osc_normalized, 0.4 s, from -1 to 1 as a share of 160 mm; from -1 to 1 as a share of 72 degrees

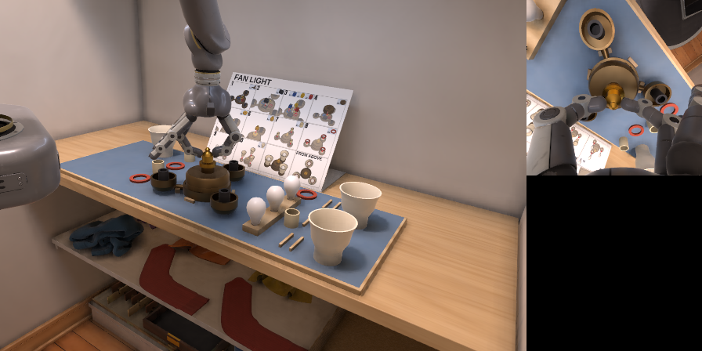R 526 157 115, 0 0 -100, -89 46 0, 21, tips 0 -24 158, 30 124 157, 0 20 161, -30 121 160. Base. Camera 77 -646 440, 57 73 -38, 80 -60 6

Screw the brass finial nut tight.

[-0.002, 0.002, 0.000, 0.000, 0.000, -0.076, 0.93, 0.000, 0.027, -0.013, 0.000, -0.062, 0.048, 0.000, -0.006, -0.016, 0.000, -0.069, 0.055, 0.000, 0.000, 0.000]
